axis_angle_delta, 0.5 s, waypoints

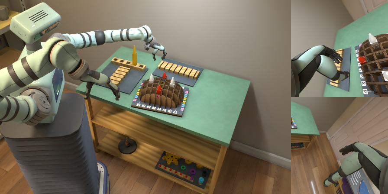R 336 -352 600, 0 0 -100, 100 0 0, 81, tips 13 -10 103, 18 89 104, 3 90 105. L 603 381 246, -3 1 -100, -98 -17 3, 37, tips 13 -15 104, 18 -63 105, 4 -64 105. Base. Camera 443 -1022 1190, 4 74 -67, 100 -6 0

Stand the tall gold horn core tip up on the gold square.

right position: 0.0 0.0 0.0
left position: -9.1 15.1 1.7; rotation: 0.00 -0.03 1.00 33.3; thumb: 0.0 0.1 0.0; index: 0.0 0.0 0.0; middle: 0.0 -0.1 0.0
base: 0.0 0.0 0.0
